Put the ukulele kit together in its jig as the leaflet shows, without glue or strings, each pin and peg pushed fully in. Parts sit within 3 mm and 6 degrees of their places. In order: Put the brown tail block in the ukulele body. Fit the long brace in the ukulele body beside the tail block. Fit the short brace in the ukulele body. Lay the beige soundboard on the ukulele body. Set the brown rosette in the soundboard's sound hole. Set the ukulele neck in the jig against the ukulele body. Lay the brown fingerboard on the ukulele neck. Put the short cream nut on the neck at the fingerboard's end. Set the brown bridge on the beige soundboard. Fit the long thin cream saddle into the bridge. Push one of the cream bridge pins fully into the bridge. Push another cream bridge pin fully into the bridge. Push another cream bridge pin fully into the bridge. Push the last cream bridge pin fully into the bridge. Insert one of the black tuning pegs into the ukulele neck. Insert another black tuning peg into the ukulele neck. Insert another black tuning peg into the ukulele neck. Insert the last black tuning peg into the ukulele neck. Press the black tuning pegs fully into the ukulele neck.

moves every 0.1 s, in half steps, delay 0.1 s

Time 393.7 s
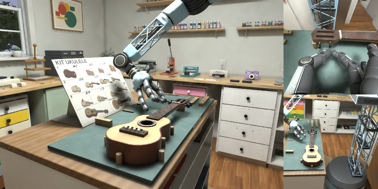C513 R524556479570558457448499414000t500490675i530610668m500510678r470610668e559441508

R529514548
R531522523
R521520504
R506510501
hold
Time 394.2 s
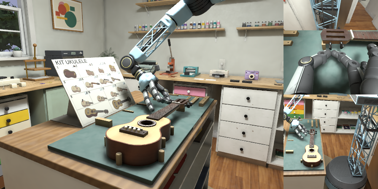C513 R531559486569558456447499415000t500490675i530610668m500510678r470610668e563441513

hold
hold
R496508500
R497510501
R500508500e517480524
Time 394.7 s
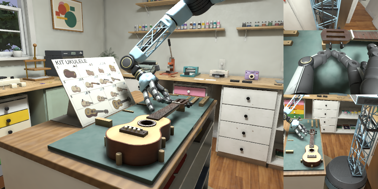C513 R531559486569558456447499415000t500490675i530610668m500510678r470610668e563441513

R500506500
R500502500
R503500499
R503500499
R503502499
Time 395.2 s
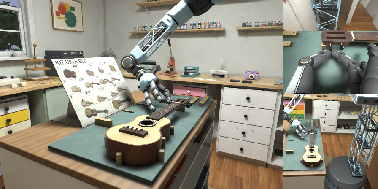C513 R532559485569558456447499415000t500490675i530610668m500510678r470610668e565441514

Rt500504499m500496498
Rm500496499
hold
Rt500503500
Rt500502500
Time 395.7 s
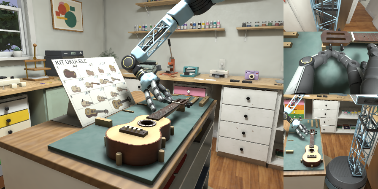C513 R533558485569558456447499415000t500491675i530610668m500509678r470610668e565440515

hold
R497506501t500504499m500495498
Rt500505499m500494498r500500501
Rt500505498i500499501m500493497r500499501
Rt500504499i500498501m500494498r500497502
Ri500499501m500495498r500498501
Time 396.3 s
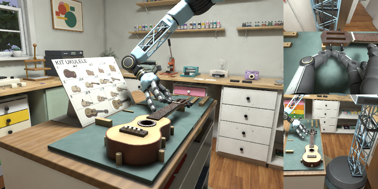C513 R533558485569558456447499415000t500491676i530610668m500510678r470611668e565440515

Rr500501500
R490494506500502500500t500502498i500502499m500496498r500503498
R475468514500504500500t500496499i500507495m500501499r500507495
R470450511504516502500t500489499i500513490m500507499r500512491
R483452494508542506500t500487500i500514489m500509500r500514489
